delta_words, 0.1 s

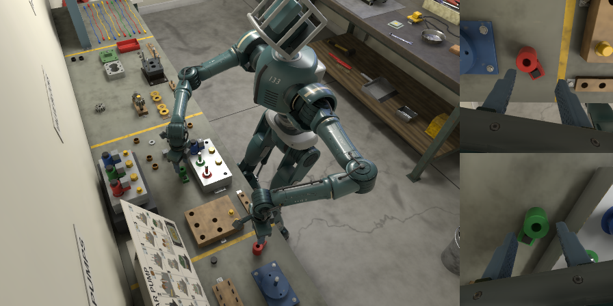R -198 1093 889, 0 100 1, 43 -1 90, 52. L 105 1053 553, 0 100 1, -24 -1 97, 52. Base. Camera 1160, 1 75 66, 100 -1 0

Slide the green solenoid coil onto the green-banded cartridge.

R right 0 L right 4 down 12 near 11 ccw 26 tipright 1
